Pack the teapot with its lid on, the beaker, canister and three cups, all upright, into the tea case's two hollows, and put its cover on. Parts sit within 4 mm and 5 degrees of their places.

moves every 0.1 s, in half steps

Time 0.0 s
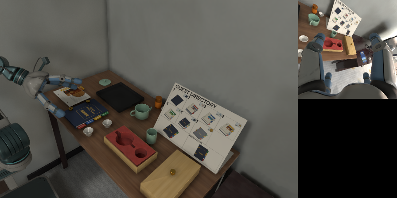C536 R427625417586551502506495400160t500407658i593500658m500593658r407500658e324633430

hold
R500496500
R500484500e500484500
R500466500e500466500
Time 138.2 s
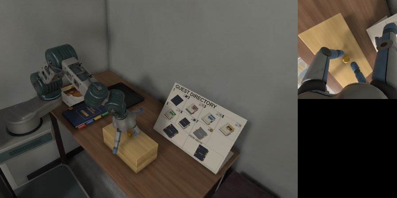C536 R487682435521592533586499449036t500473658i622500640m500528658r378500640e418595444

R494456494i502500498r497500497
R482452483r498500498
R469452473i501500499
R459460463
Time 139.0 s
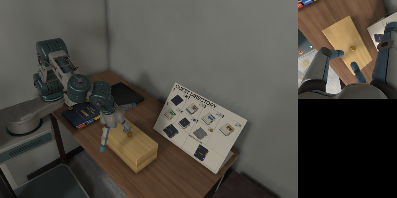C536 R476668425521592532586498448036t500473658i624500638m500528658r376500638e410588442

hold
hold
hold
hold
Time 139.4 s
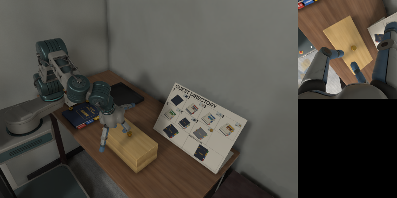C536 R476668425521592533586499449036t500473658i624500638m500528658r376500638e410588441

hold
hold
hold
hold
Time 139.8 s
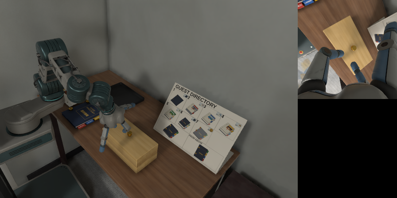C536 R476668425521592533586499449036t500473658i624500638m500528658r376500638e410588441

done
